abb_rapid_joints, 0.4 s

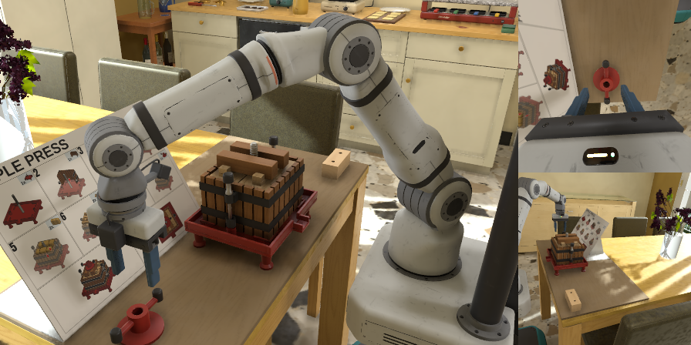R joints -51 33 79 -1 69 -41, 446 463 126, 1 -3 -100, -100 -4 0, 59. Torso joints 335. Camera -9 914 625, 40 -79 -46, -89 -46 0
MoveAbsJ [-50.7,32.8,78.8,-1.4,69.5,-41.1], vmax, fine, tool0;
g_MoveTo 59.3;
Set_torso [334.7];

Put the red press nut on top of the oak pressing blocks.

MoveAbsJ [-51.0,33.6,78.9,-0.2,67.3,-38.6], vmax, fine, tool0;
